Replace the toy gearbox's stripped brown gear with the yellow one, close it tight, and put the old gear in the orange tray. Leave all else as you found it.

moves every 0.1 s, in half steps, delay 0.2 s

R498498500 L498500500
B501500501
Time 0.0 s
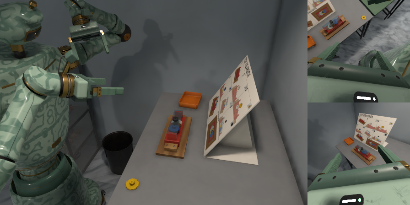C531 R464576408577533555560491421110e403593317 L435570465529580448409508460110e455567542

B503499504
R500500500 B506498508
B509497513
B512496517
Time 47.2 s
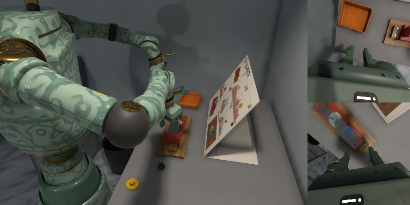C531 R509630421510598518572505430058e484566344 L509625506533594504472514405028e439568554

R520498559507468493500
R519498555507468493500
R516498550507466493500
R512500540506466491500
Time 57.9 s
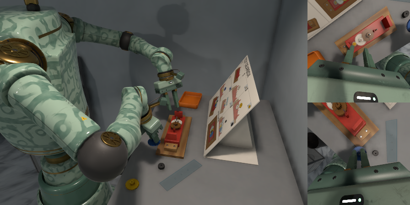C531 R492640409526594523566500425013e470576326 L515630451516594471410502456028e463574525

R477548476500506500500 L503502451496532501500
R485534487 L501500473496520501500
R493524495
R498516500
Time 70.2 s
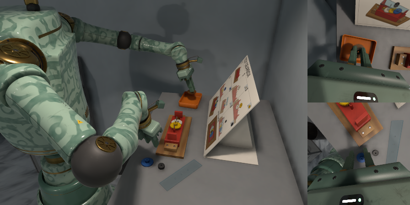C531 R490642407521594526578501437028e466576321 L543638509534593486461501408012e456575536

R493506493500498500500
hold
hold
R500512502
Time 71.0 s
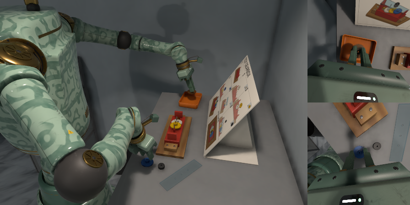C531 R487651403521594527579500439028e463578320 L543638509534593486461501408012e456575536

R498514500
R500508500
hold
hold
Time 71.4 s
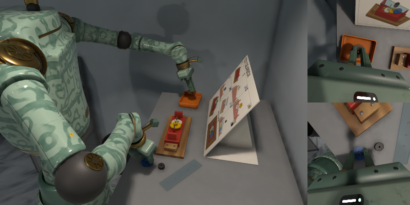C531 R487654403521594527579500438028e463580321 L543638509534593486461501408012e456575536

R500500500500500500472
hold
hold
hold
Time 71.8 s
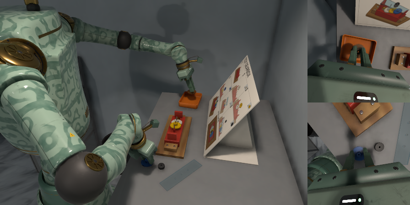C531 R487654403521594527579500438013e463580321 L543638509534593486461501408012e456575536

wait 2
R498486500
R500472502
R507464507500502500500
R513460516500504500500
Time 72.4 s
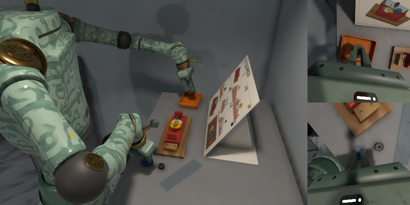C531 R487652403521594527579500438013e463579320 L543638509534593486461501408012e456575536

R523446526500504500500
R531434535500504500500
R537428542498504500500
R544432548500504500500
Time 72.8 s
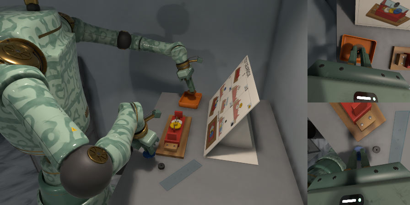C531 R491641408522594527577500436013e469575324 L543638509534593487461501408012e456575536

R552452557500504500500
R559474564500504500500
R562494567500504500500
R560506568500504498500
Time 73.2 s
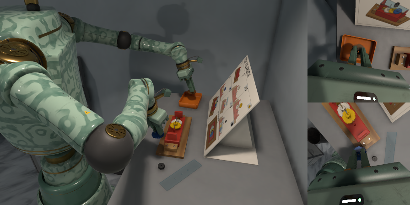C531 R503629421522594526575501434013e479571336 L543638509534593487461501408012e456575536

R550510558502504498500
R537510544502504498500
R521506522
hold
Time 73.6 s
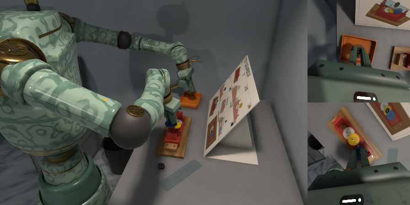C531 R514631434523594525573501431013e484572350 L543638509534593486461501408012e456575536

hold
hold
hold
R498500500
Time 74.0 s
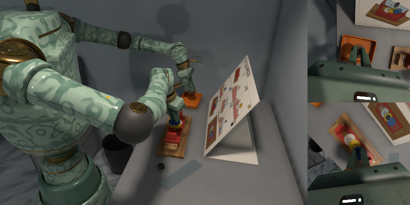C531 R515631435523594525573500431013e485573351 L543638509534593486461501408012e456575536

R498504500
R498508500
R498510500
R498508500
R498508500
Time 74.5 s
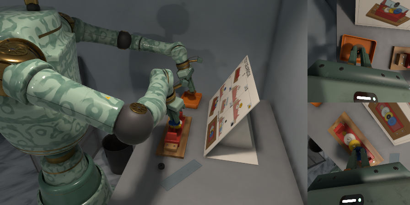C531 R515632435523594525573500431013e484574351 L543638509534593486461501408012e456575536

R500508500
R500508500
R498508500
R498510500
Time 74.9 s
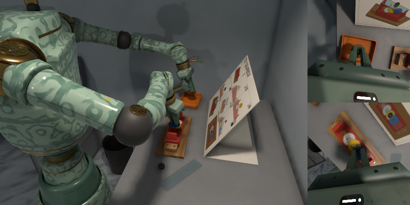C531 R515634435523594525573500431013e484575352 L543638509534593486461501408012e456575536

R500510500
R500510500
R500508500
R500508500
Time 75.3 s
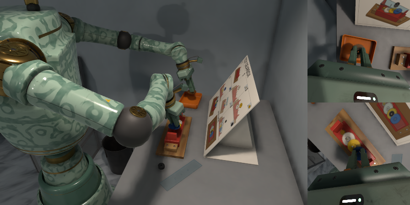C531 R515637435523594525573500431013e483576352 L543638509534593486461501408012e456575536

R500508500
R498508500
R498508502
hold
